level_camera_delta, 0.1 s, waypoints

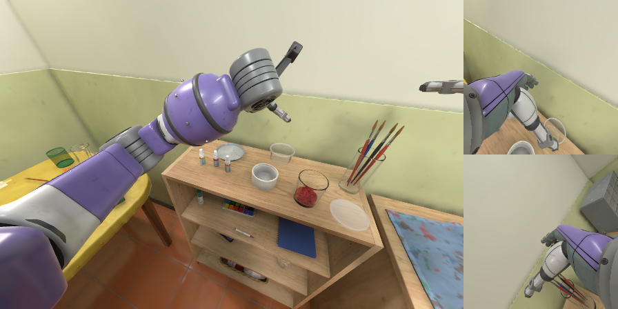R 375 63 263, -7 14 99, 100 -2 7, 96, tips 15 -12 123, 21 106 124, 4 106 125, -13 107 122. L 109 175 438, 62 66 42, 55 1 -83, 96, tips 15 22 118, 21 -117 118, 4 -117 119, -13 -118 115. Camera 1368, 0 61 79, 100 0 0

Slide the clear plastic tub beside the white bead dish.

R500501500 L504536507494498508500t500501499i500500500m500500500r500499498
